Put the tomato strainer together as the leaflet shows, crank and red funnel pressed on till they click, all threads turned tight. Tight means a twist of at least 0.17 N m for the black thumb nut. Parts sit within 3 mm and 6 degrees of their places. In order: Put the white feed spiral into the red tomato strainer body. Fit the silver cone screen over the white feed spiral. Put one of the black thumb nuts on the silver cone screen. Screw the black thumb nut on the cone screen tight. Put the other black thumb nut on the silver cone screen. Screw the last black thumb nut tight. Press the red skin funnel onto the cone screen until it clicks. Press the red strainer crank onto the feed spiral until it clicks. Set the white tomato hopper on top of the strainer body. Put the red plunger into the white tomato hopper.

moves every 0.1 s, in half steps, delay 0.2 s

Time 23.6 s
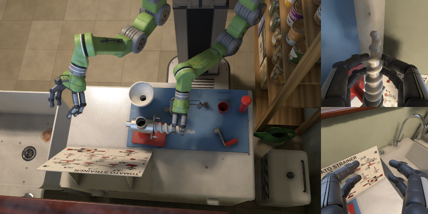C569 R385756346455557432417500555064t518460647i518540646m482540646r482460646e441779430 L486824342487564424491423436022t518519645i518481645m482477646r482523645e545812441

hold
hold
L493500504
L481500506
L474500506
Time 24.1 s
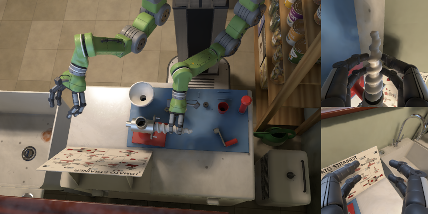C569 R385756346455557432417500555064t518460647i518540646m482540646r482460646e441779430 L484824343488564424491423436022t518519645i518481645m482477646r482523645e544811440

L471500506
L472500508
L474498506
L480498507
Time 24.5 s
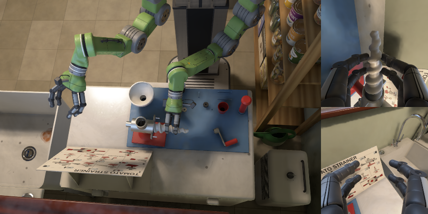C569 R385756346455557432417500555064t518460647i518540646m482540646r482460646e441779430 L479824343488564424491423436022t518519645i518481645m482477646r482523645e541810439

L484500506
L488500505
L494500502
hold
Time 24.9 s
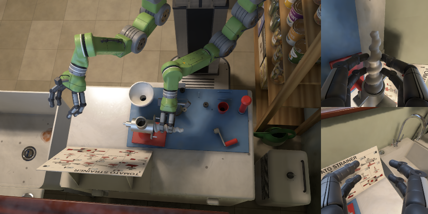C569 R385756346455557432417500555064t518460647i518540646m482540646r482460646e441779430 L474824344488564424491423436022t518519645i518481645m482477646r482523645e538809438

hold
L500500503t500483493i500528486m500535482r500468485
Lt500494498i500510497m500513496r500488497
Lt500501500i500500501m500500501r500500501
L501500502500500500500t500501500i500499500m500499500r500501500
Lt500501500i500499500m500499500r500501500
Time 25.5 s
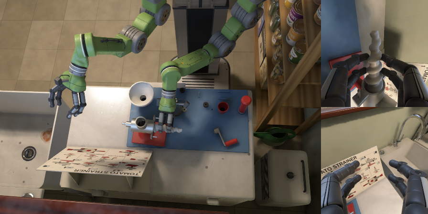C569 R385756346455557432417500555064t518460647i518540646m482540646r482460646e441779430 L473824344488564424491423436023t518519645i518480645m482476646r482523646e537809438

Lt500502500i500499499m500499499r500502499
Lt500506500i500494499m500496499r500505499
Lt500513501i500486500m500489499r500511500
Lt500515501i500481500m500484499r500513501
